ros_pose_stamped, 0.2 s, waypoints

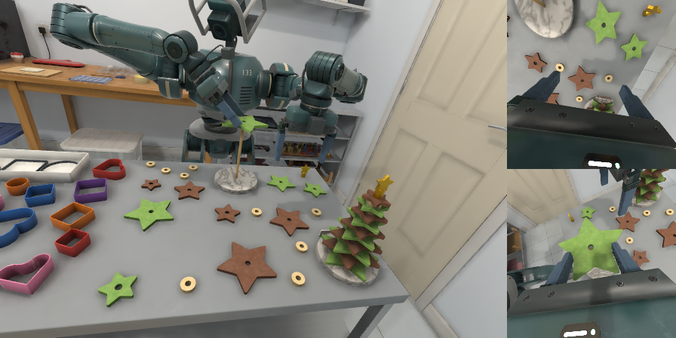R 419 2 1008, 13 70 -70, 98 -19 0, 72. L 529 156 956, 0 0 -100, 0 100 0, 110. Base. Camera 1021 -86 1205, -84 22 -50, 17 98 15
right_pose: {position: {x: 0.4194, y: 0.0022, z: 1.0077}, orientation: {x: -0.710, y: -0.588, z: -0.298, w: 0.247}}
right_gripper: {position: 0.0719}
left_pose: {position: {x: 0.5287, y: 0.1562, z: 0.9556}, orientation: {x: 0.000, y: -1.000, z: 0.000, w: 0.000}}
left_gripper: {position: 0.1100}
base: {forward: 0.0000, left: 0.0000, turn_left: 0.000}

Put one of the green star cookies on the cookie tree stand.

right_pose: {position: {x: 0.4201, y: 0.0017, z: 0.9230}, orientation: {x: -0.710, y: -0.589, z: -0.298, w: 0.245}}
right_gripper: {position: 0.0695}
left_pose: {position: {x: 0.5293, y: 0.1555, z: 0.9557}, orientation: {x: 0.000, y: -1.000, z: 0.000, w: 0.000}}
